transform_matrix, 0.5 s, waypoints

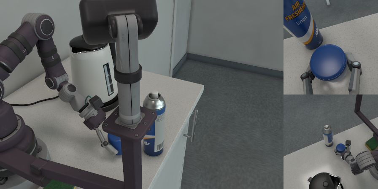R 178 -199 31, 0 -78 -63, -100 0 0, 55. Camera -233 -476 536, 73 37 -58, 44 -90 -1
matrix: 0.000 -1.000 0.001 0.178 -0.626 0.000 -0.780 -0.199 0.780 -0.001 -0.626 0.031; gripper: 0.055

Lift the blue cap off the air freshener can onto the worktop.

matrix: 0.002 -1.000 0.001 0.178 -0.632 -0.002 -0.775 -0.199 0.775 0.001 -0.632 0.023; gripper: 0.078
